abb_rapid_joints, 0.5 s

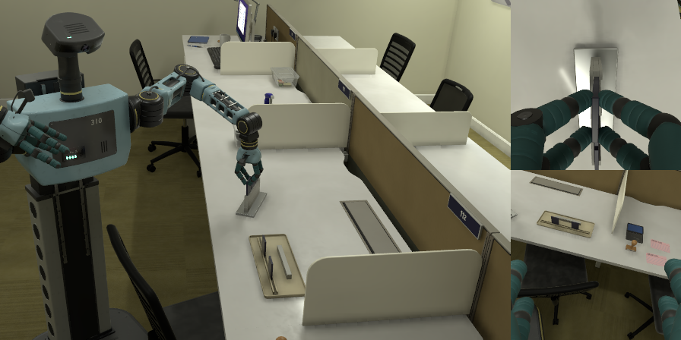R joints 60 61 -9 119 -67 89 -106, 401 -182 1258, 36 74 -57, 93 -33 16, 112, tips 19 -66 131, 19 66 131, -19 66 131, -19 -66 131. L joints 80 128 -99 119 83 -74 26, 193 562 884, -5 7 -100, -83 -56 0, 1, tips 19 8 130, 19 -9 131, -19 -9 131, -19 8 131. Torso joints 688. Base. Camera 1592 -606 1790, -69 59 -43, 64 77 4
T_ROB_R: MoveAbsJ [60.1,60.7,-8.5,119.1,-66.8,89.2,-105.9], vmax, fine, tool0;
T_ROB_R: g_MoveTo 111.7;
T_ROB_R: Set_thumb [18.6,-65.8,131.2];
T_ROB_R: Set_index [18.6,65.7,131.2];
T_ROB_R: Set_middle [-18.6,65.7,131.2];
T_ROB_R: Set_ring [-18.6,-65.7,131.2];
T_ROB_L: MoveAbsJ [79.9,128.4,-98.9,118.7,82.5,-74.5,25.6], vmax, fine, tool0;
T_ROB_L: g_MoveTo 1.1;
T_ROB_L: Set_thumb [18.6,8.2,130.2];
T_ROB_L: Set_index [18.6,-9.0,130.6];
T_ROB_L: Set_middle [-18.6,-9.0,130.8];
T_ROB_L: Set_ring [-18.6,8.1,130.9];
Set_torso [688.2];
Set_base [0.0,0.0,0.0];

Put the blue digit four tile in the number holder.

T_ROB_L: MoveAbsJ [81.1,128.2,-104.0,114.3,85.8,-69.0,20.3], vmax, fine, tool0;
T_ROB_L: g_MoveTo 0.0;
T_ROB_L: Set_thumb [18.6,2.2,128.2];
T_ROB_L: Set_index [18.6,3.9,124.6];
T_ROB_L: Set_middle [-18.6,4.8,124.2];
T_ROB_L: Set_ring [-18.6,-5.0,124.4];
